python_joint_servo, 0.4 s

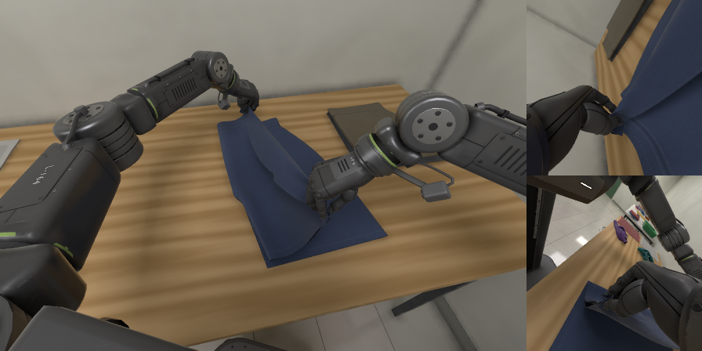R joints 83 41 -77 119 111 -68 -37, 368 -29 955, -1 3 -100, -36 93 3, 1, tips 12 27 104, 18 40 105, 2 41 106, -11 40 102, -23 40 92. L joints 78 29 -76 49 87 -49 -44, 728 221 873, 24 19 -95, -61 79 0, 0, tips 15 -40 103, 17 -53 105, 2 -44 107, -10 -41 103, -24 -43 91. Torso joints 650. Base. Head 14 50. Camera 129 19 1315, 62 15 -77, 24 -97 0
right.servo_j([1.440, 0.724, -1.351, 2.072, 1.940, -1.180, -0.649])
right.gripper.move(0.001)
right.move_thumb(0.012, 0.027, 0.104)
right.move_index(0.018, 0.040, 0.105)
right.move_middle(0.002, 0.041, 0.106)
right.move_ring(-0.011, 0.040, 0.102)
right.move_little(-0.023, 0.040, 0.092)
left.servo_j([1.365, 0.513, -1.332, 0.852, 1.522, -0.864, -0.769])
left.gripper.move(0.000)
left.move_thumb(0.015, -0.040, 0.103)
left.move_index(0.017, -0.053, 0.105)
left.move_middle(0.002, -0.044, 0.107)
left.move_ring(-0.010, -0.041, 0.103)
left.move_little(-0.024, -0.043, 0.091)
torso.move(0.650)
base.move(0.000, 0.000, 0.000)
head.move(0.243, 0.872)

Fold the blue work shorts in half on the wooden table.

right.servo_j([1.287, 0.851, -1.333, 1.999, 1.992, -1.178, -0.936])
right.gripper.move(0.000)
right.move_thumb(0.019, 0.067, 0.080)
right.move_index(0.014, 0.017, 0.091)
right.move_middle(0.005, 0.027, 0.098)
right.move_ring(-0.010, 0.038, 0.102)
right.move_little(-0.023, 0.041, 0.092)
left.servo_j([1.350, 0.460, -1.328, 0.782, 1.517, -0.833, -0.813])
left.move_thumb(0.019, -0.072, 0.079)
left.move_index(0.017, -0.033, 0.096)
left.move_middle(0.005, -0.028, 0.098)
head.move(0.241, 0.872)
